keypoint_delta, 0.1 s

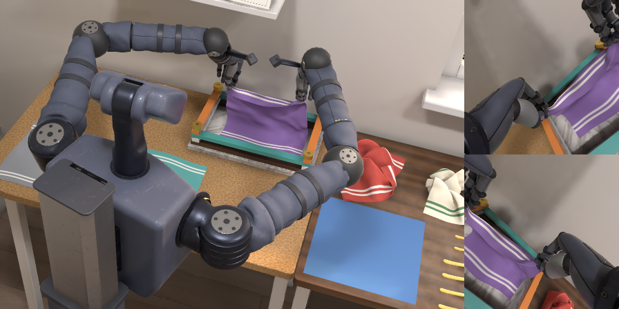R 287 1184 1500, 0 100 0, 11 0 99, 0, tips 14 44 122, 22 47 125, 5 49 126, -13 47 122, -28 49 109. L 94 1196 1554, 0 100 0, -45 -1 -89, 0, tips 16 -34 124, 20 -47 125, 3 -45 125, -12 -47 122, -28 -49 109. Base. Camera 2144, 5 69 72, 100 -8 0

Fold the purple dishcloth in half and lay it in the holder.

R504512510499501501499500501t504521490i497485493m500490495l500500500 L503512510501500501501500501t502476490i499515493m501506497r500500500l500500500 B500500500
